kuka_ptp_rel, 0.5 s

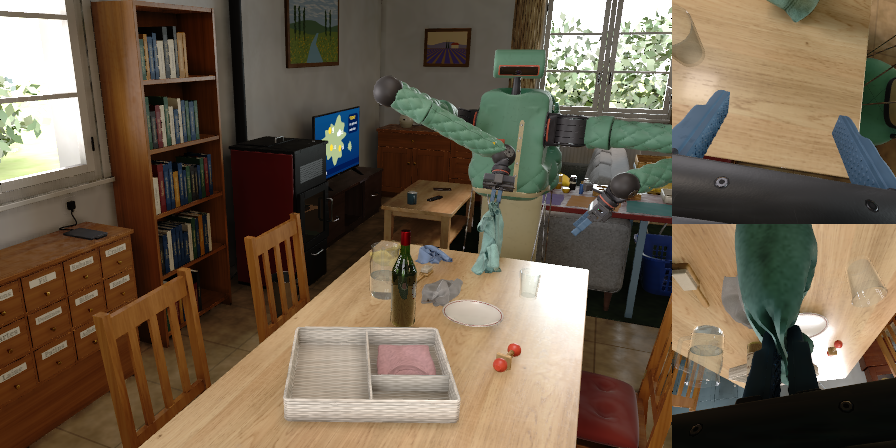R joints 111 19 -117 136 57 -79 -62, 559 41 256, 58 1 -82, -8 100 -5, 8. L joints 95 82 -109 126 114 -54 -58, 566 330 215, 1 -62 -79, -100 -1 0, 90. Torso joints 710. Base. Camera 2613 394 811, -86 -42 -30, -44 90 0

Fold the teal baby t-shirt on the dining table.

R: PTP_REL {A1 -3.61, A2 -3.67, A3 -1.51, A4 4.17, A5 -3.99, A6 -4.63, A7 7.86}
R: GRIP(5.8)
